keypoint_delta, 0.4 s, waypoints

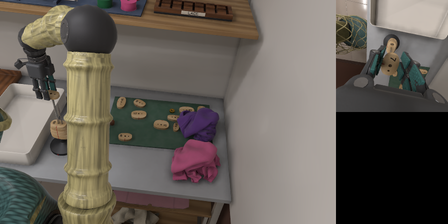R -426 738 892, 0 100 0, 19 0 98, 42. Base. Camera 1058, 5 67 74, 100 -8 0

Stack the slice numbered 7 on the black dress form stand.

R500508501502499507499499491 B500500500
